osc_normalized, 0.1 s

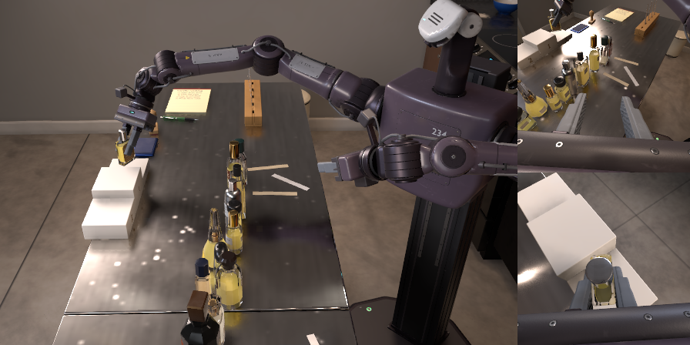R 554 -692 97, 63 14 -76, 23 -97 0, 22. L 440 -55 271, -21 -84 -49, -96 27 -5, 44. Camera 1227 480 855, -61 -58 -54, -69 72 0

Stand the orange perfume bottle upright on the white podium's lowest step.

[0.000, -0.009, -0.046, 0.003, -0.004, -0.007, 1.00, 0.000, 0.000, 0.000, 0.000, 0.000, 0.000, 0.21]
